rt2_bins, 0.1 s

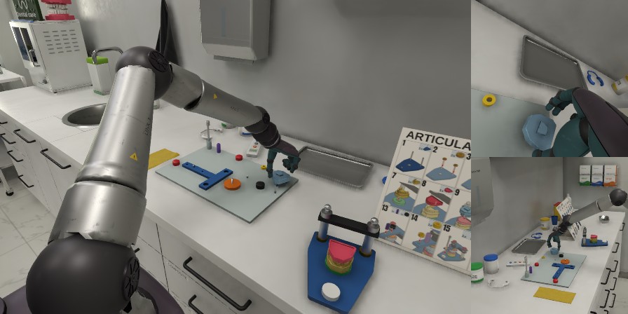R 717 116 59, 0 0 -100, 92 -39 0, 65, tips 15 7 124, 24 87 125, 6 87 126, -10 40 66, -21 39 60. Base. Camera 0 -281 549, 68 56 -48, 63 -77 -1

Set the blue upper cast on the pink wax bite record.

0 128 128 127 127 128 128 98 128 125 128 128 132 128 128 132 127 128 128 128 128 128 128 128 128 128
